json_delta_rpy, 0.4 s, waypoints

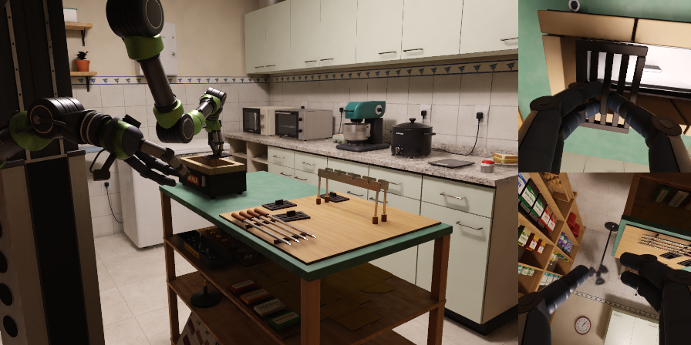R 438 -82 289, 54 59 -60, -84 41 -34, 34, tips 0 -26 146, 12 25 147, -12 25 147. L -30 763 185, 13 1 -99, -85 51 -11, 2, tips 0 10 144, 12 -9 146, -12 -9 146. Base. Camera 919 -668 440, -45 87 -20, 89 46 -2

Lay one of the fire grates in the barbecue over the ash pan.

{"right": {"position": {"x": -0.2, "y": -0.2, "z": 0.0}, "thumb": {"thumb_x": 0.0, "thumb_y": -0.1, "thumb_z": 0.0}, "index": {"index_x": 0.0, "index_y": 0.1, "index_z": -0.1}, "middle": {"middle_x": 0.0, "middle_y": -0.1, "middle_z": 0.3}}, "left": {"position": {"x": 0.8, "y": 2.1, "z": -23.1}, "rotation": {"roll": 0.3, "pitch": -1.9, "yaw": -0.3}, "grip": 0.00, "thumb": {"thumb_x": 0.0, "thumb_y": -24.1, "thumb_z": -13.1}, "index": {"index_x": 0.0, "index_y": 20.9, "index_z": -11.0}, "middle": {"middle_x": 0.0, "middle_y": 21.3, "middle_z": -10.8}}}
